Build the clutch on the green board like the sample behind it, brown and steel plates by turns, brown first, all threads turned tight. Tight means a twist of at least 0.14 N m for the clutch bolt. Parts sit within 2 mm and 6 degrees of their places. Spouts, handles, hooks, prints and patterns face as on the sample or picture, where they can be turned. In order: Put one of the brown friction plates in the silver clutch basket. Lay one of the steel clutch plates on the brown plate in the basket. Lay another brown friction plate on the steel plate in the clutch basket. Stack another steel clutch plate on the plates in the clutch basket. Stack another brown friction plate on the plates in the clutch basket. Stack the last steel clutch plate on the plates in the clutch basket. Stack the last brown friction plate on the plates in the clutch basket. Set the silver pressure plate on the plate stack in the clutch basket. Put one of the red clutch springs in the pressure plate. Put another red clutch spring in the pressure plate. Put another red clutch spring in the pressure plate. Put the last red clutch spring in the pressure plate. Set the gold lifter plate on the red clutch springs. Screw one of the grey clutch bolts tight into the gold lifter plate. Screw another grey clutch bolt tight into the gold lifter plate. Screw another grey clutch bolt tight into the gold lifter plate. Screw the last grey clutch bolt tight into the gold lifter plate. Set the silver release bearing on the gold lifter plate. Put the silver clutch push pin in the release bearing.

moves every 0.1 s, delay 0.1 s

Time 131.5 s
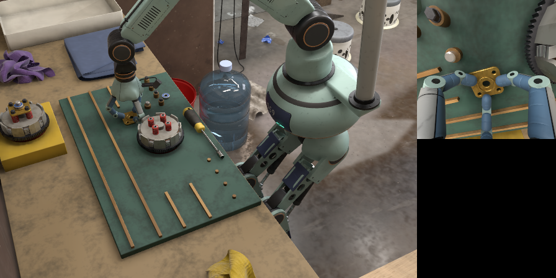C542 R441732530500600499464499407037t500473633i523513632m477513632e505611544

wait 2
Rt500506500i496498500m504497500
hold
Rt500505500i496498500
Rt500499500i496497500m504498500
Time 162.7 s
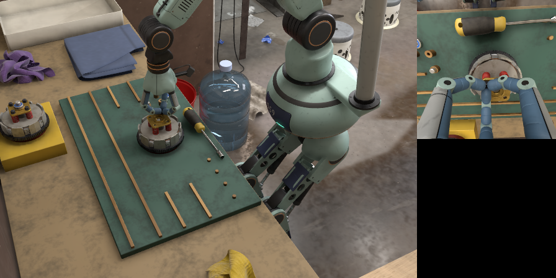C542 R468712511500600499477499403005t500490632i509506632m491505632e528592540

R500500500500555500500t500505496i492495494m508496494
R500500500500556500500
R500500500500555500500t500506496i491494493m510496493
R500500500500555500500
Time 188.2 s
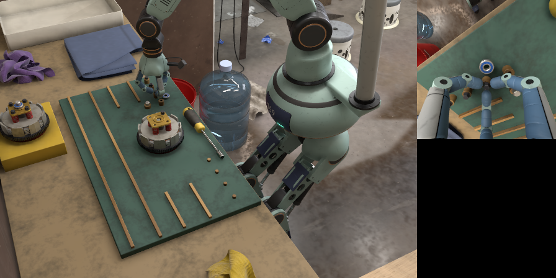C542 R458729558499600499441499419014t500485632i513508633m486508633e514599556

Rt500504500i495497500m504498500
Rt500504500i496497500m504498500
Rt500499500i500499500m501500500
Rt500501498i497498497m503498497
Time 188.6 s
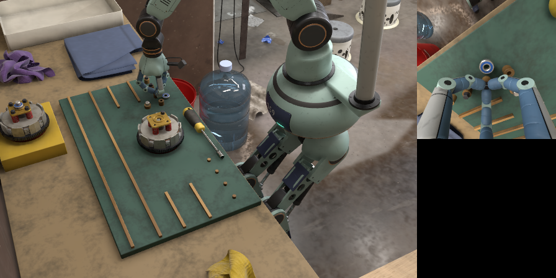C542 R458729558499600499441499419007t500489633i510506634m489506634e514599556

Rt500503497i494497495m506497495
Rt500505496i492496494m507496494
Rm507496495
Rt500505497
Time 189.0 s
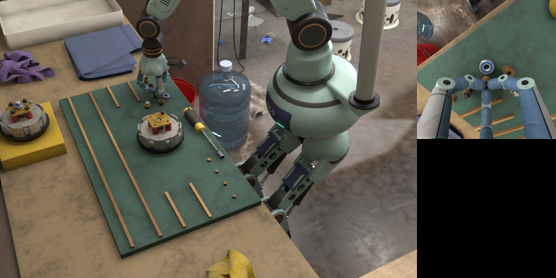C542 R458729558499600499441499419007t500489632i510505633m490506632e514599556

Rt500504498
hold
hold
R500494500
R500487500
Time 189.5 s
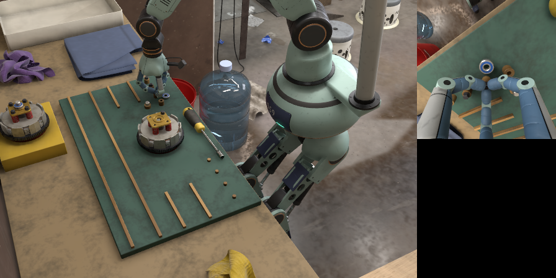C542 R458729558499600499441499419006t500489632i510505633m490506632e514599556

R501478500
R500472500500499500500
R500468498500497500500
R500467494500494500500
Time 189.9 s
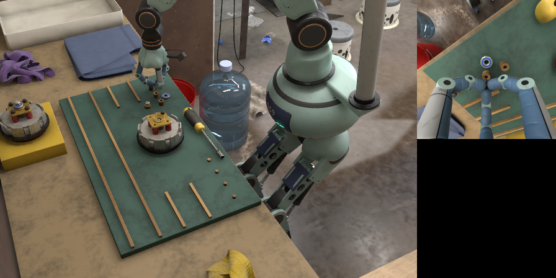C542 R458720558499600499442499419006t500489632i510505633m490506633e519595556

R501469485500484500500
R502473476501473500500
R503483468501465500500
R504493464500461499500
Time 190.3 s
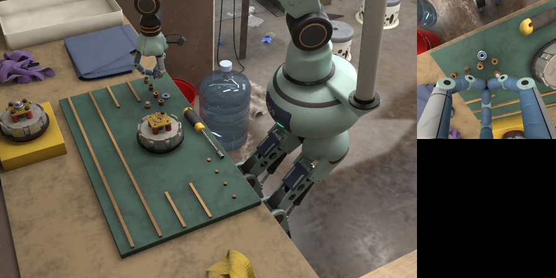C542 R458707552499600500463499407006t500489632i510505633m490506633e527590555

R503498463500458499500
R503499464500458500500
R503499463499458500500
R503499463499459499500
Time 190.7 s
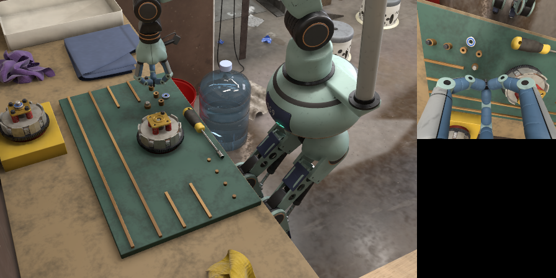C542 R460705536499600500523500403006t500489632i510505633m490506633e529590550

R503499463500458499500
R503499463500458500500
R503499464499459500500
R503499464499459500500
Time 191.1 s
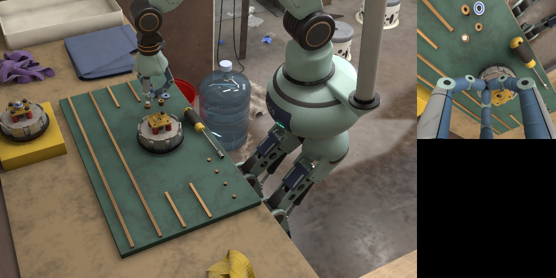C542 R461704520500600500576500435006t500489632i510505633m490506633e528591544

R503499464499459500500
R503500464500460500500
R503502470500467500500
R502504478499475500500t500503499i492497494
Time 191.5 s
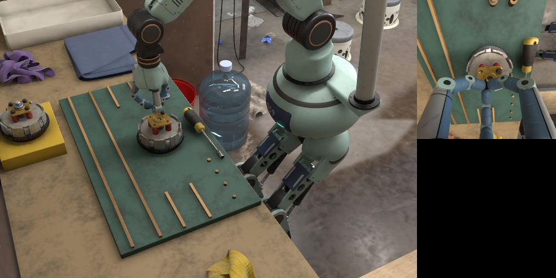C542 R463704504500600500600500491006t500489632i510505633m490506633e527593538

R501504489499486500500
R500502496
Rt500504498m507497495
hold
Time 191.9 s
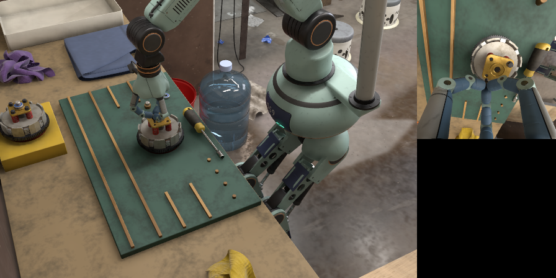C542 R463705498500600500599500515005t500489632i508505632m491505632e526595536

hold
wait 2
R499504501
R499507502
R499507502
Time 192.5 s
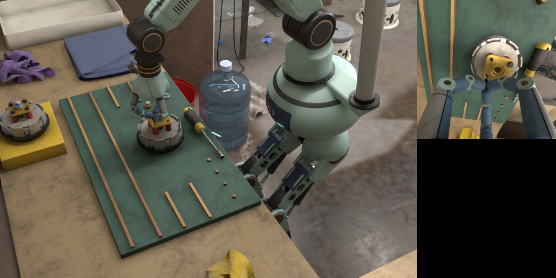C542 R463706498500600500599500514005t500489632i508505632m491505632e526595536

R500507501
R500507500i494496496
R501506499
R501506500
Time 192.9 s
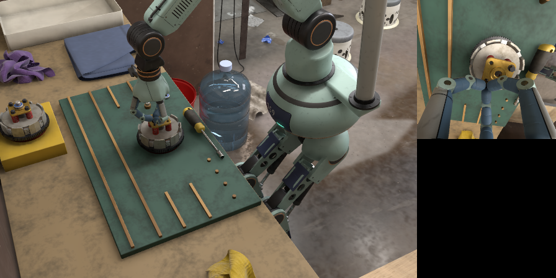C542 R463709498500600500599500514005t500489632i508505632m491505632e524596535

R501506500
R500504500
R500504500
hold
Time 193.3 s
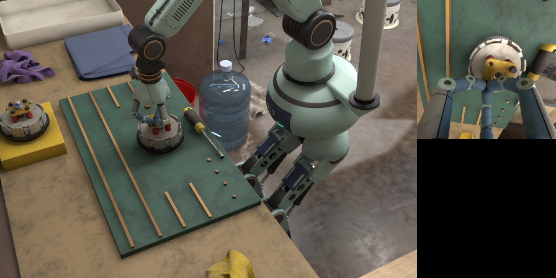C542 R463711498500600499599500514005t500490632i508505632m491506632e524597535

hold
R500503500500511500500
R500503500500524500500
R500503500500538499500
R500503500501549499500
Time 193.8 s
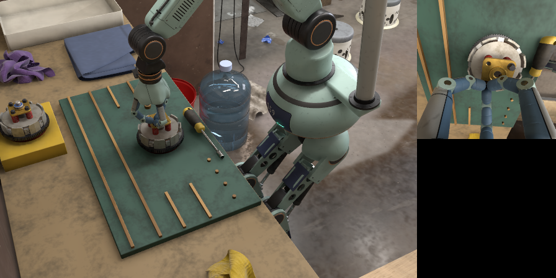C542 R463711498500600499600500498005t500490632i508505632m491506632e524597535

R499503500501554500500
R499503500500556500500
R499503500500556500500
R499503500500556500500
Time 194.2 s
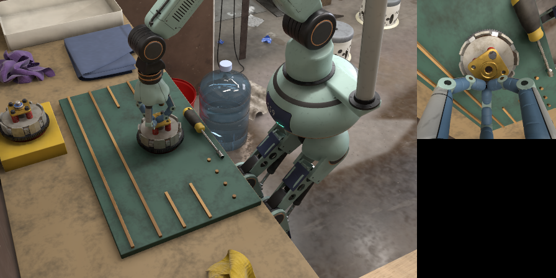C542 R463711498500600499570500429005t500490632i508505632m491506632e524597535

R499503500500556500500
R499503501500556500500
R499503501500556499500
R499503501500556499500
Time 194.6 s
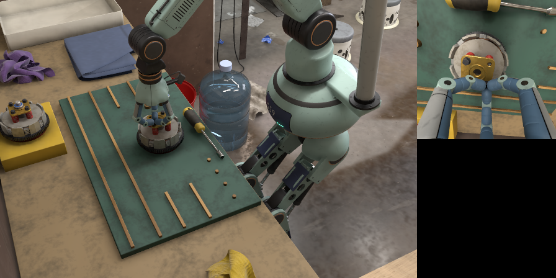C542 R463711498500600499495499400005t500490632i509505632m491506632e524597535

R499503501501556500500
R499503501501557500500
R499503501500557500500
R500503501500556500500
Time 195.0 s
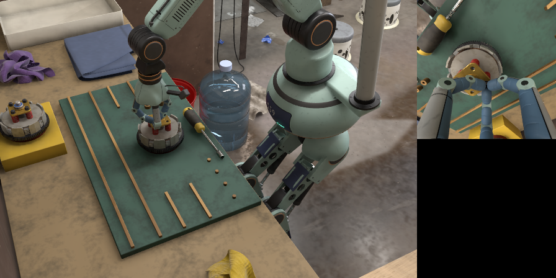C542 R463711498500600500430500428005t500490632i509505632m491506632e524597535

R500503501500556500500
R500503501500555500500
R500503501500556500500t500504497i494496496m506495496
R500503501500557499500
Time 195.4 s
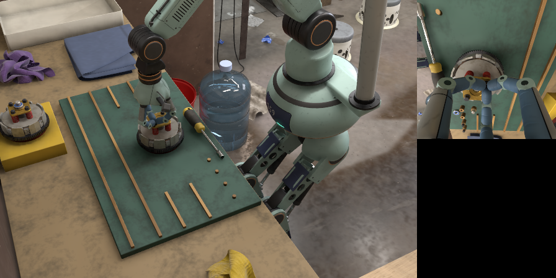C542 R463711498500600499401500513005t500490632i509505632m491506632e524597535

R500503501500556499500
R500502501501556500500
R500502501501556500500
R500502500500556500500
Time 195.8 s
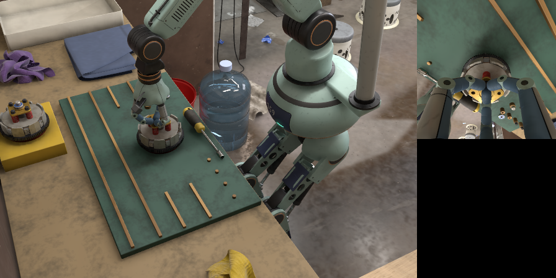C542 R463711498500600500443500582005t500489632i509505632m491505632e524597535

R500502500500556500500
R500502500500552500500
R500502500500533500500
R500502500500512500500
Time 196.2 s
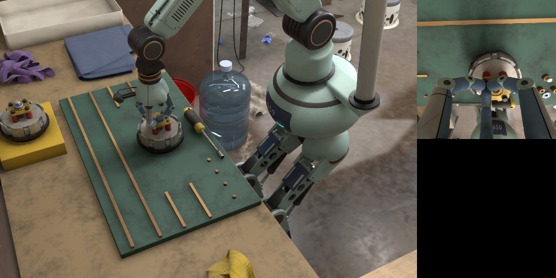C542 R463711498500600499520501598005t500489632i509505632m491505632e524597535

hold
hold
R500502500501499500500t500504498i496497498m504497497
R500502500501496500500t500501499i499499499m502499499
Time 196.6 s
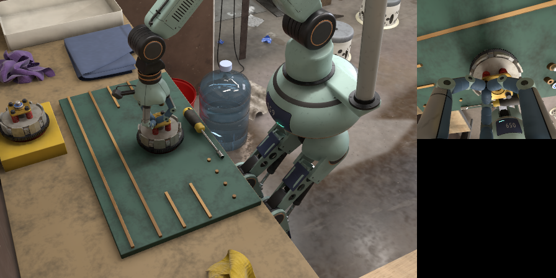C542 R463711498500600499530501595005t500489632i509505632m491505632e524597535

R500502500500485500500t500499500i501501500m499501500
R500502500500473500500t500496500i503502500m497502500
R500502500500460500500
R500501500500450499500
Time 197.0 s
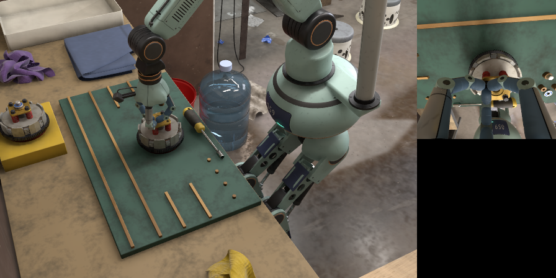C542 R463712498500600500508500600007t500488632i509505632m490506631e524597535

R500500500500446499500i502501500
R500500500499445500500m499501500
R500500500499444500500t500500501i502501501m499501501
R500499500500445500500
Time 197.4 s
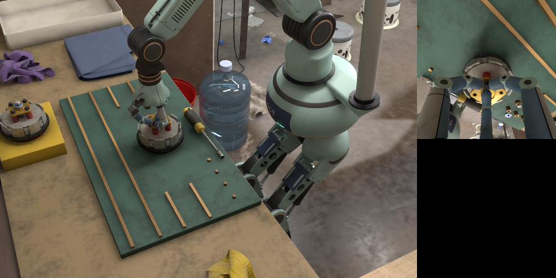C542 R463712498500600500435500576012t500485632i512507632m488507632e523597535

R500500500500444500500t500499501
R500500500500445500500
R500500500500445500500
R500500500500445500500
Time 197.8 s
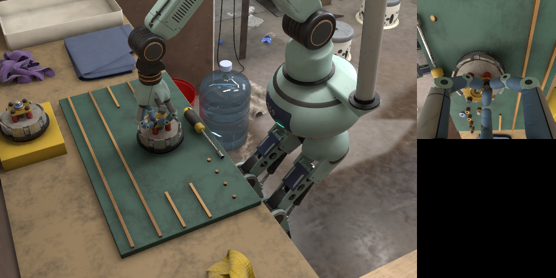C542 R463712498500600500400500504014t500485633i513508633m487508633e524597535

R500500500500445499500
R500500500500445499500
R499500500499445500500
R500500500499445500500
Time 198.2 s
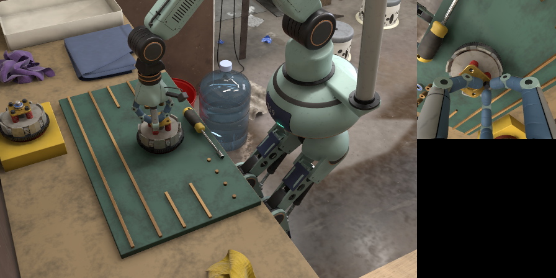C542 R463712498500600500430500429015t500484633i513508633m487508633e523597534

R500500500500445500500
R500500500500445500500
R500500500500445500500
R500500500500444500500
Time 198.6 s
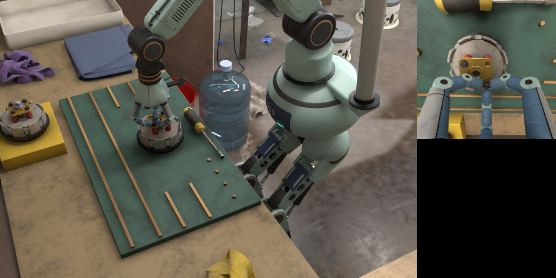C542 R463712498500600499504499400015t500484633i513508633m487508633e523597535

R500500500500444500500
R500500500500445500500
R500500500500445500500
R500500500500444500500
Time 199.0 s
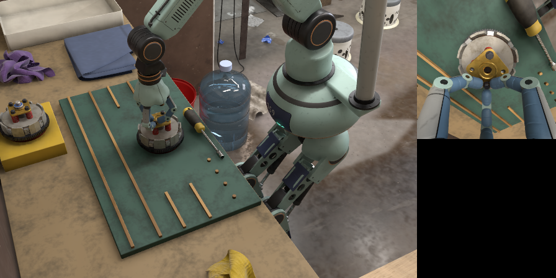C542 R463712498500600500577500436015t500484633i513508633m487508633e523597535

R500500500499444500500
R500500500499449500500
R500500500500468500500
hold
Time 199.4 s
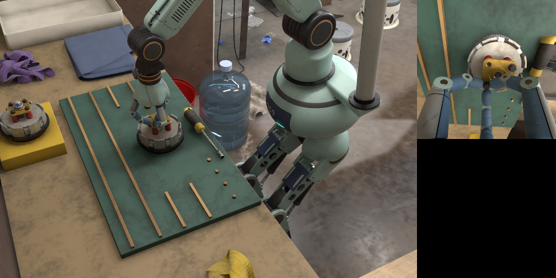C542 R463712498500600499599500511015t500484633i513508633m487508633e523597535

hold
hold
R500500500500501500500t500506500i496498500m504497500
R500500500500504500500
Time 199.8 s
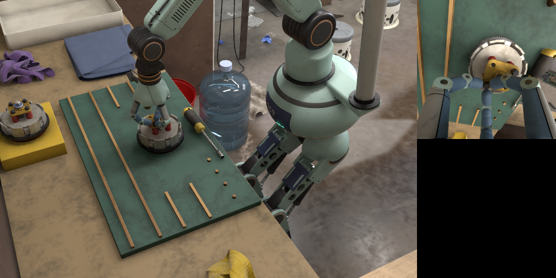C542 R463712498500600500598500521015t500484633i513508633m487508633e523597535

R500500500500515500500i496497500m504497500
R500500501500528500500t500500499i495497500m501500500
R500500501500541500500t500502498i498499498m502499498
R500501500500550500500t500505496i495497495m506496495
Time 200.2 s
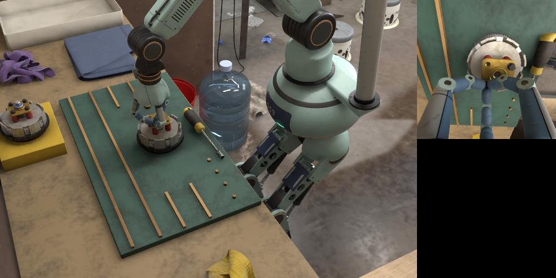C542 R463712498500600500600500491007t500489633i509505633m490506634e523597535

R500501500500554500500t500508495i492496492m511493491
R500500500501555500500t500505498i494497496m507494495
R500500500501555500500i494497496
R500500500500555500500i493496495m508494494
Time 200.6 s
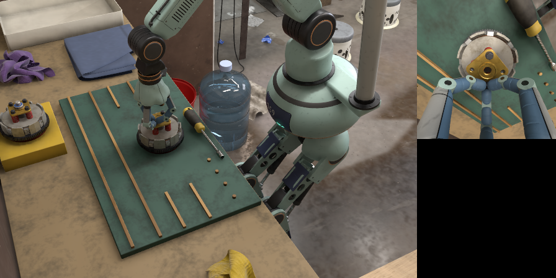C542 R463712498500600500562500422005t500490632i509506632m490506633e524597535

R500501500500555500500t500505497m509495493
R499501500500555500500i492495494m510495493
R499501500500555500500t500506496i492494493m511494492
R499501500500555500500
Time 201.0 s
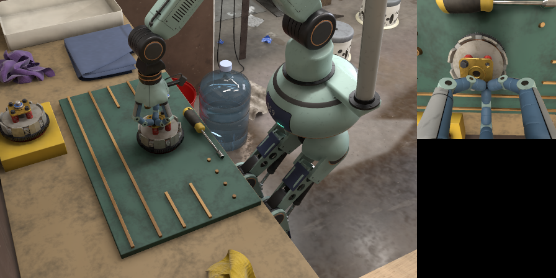C542 R463712498500600500485500401005t500491632i509506632m490505633e524597535

R499501500500556500500i490494492m511494491
R499501500500555500500
R499501500500555500500
R499501500500556500500
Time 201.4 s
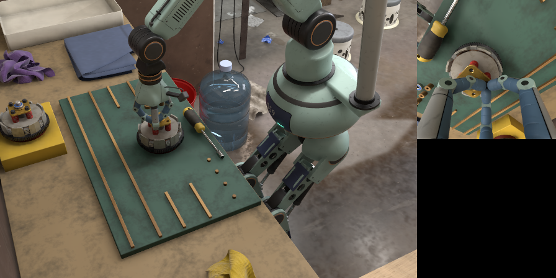C542 R464712498500600500417500444005t500490632i509506632m490505633e524597535

R499501501500555500500
R499501501500556500500
R499501501500556500500
R499501501500555500500
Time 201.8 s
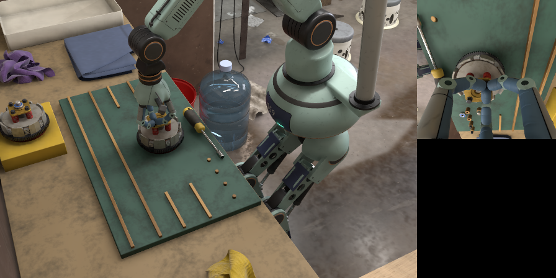C542 R463712498500600499403500524005t500490632i509505632m490505632e524597535

R499501501501555500500
R499501501501555500500
R500501501500555500500
R500501501500555500500
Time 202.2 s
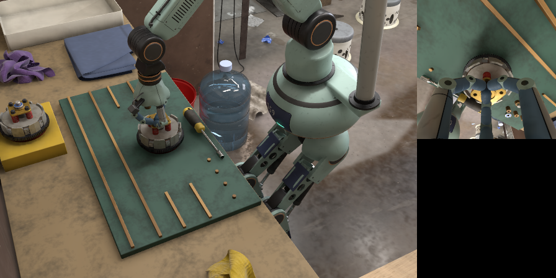C542 R463712498500600500452500588005t500490632i509505632m490505632e523597534

R500501501500555500500
R500500501500551500500
R500500501500533500500
hold
